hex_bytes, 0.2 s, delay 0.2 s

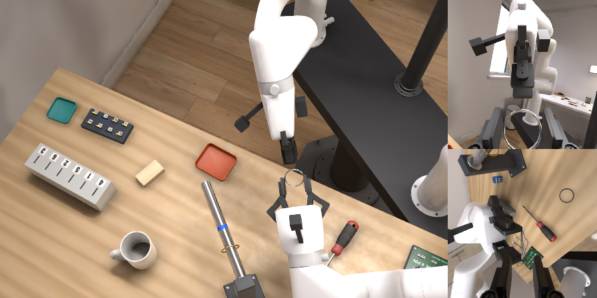R 86 1126 510, 18 74 -64, 10 64 77, 25. L 98 1171 439, -10 -26 96, 98 -20 5, 45. Camera 1426, -5 91 42, 100 5 0

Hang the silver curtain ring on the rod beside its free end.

8008008A1800800800B978008008018008008009AD
